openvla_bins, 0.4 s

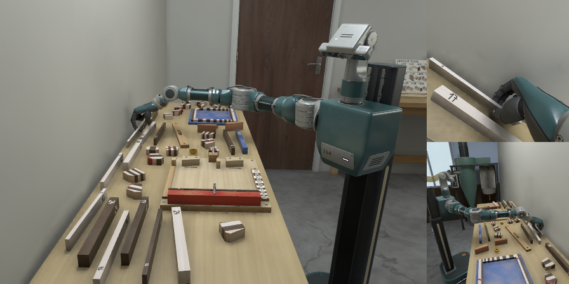R -341 -63 1618, -28 91 30, -96 -26 -10, 4, tips 15 36 124, 24 56 125, 6 55 125, -10 41 65, -21 39 59. Base. Camera 1316, 3 -95 -32

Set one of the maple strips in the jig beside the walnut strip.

135 78 100 130 126 112 0 128 130 128 128 126 128 128 127 127 128 128 126 128 128 126 128 128 128
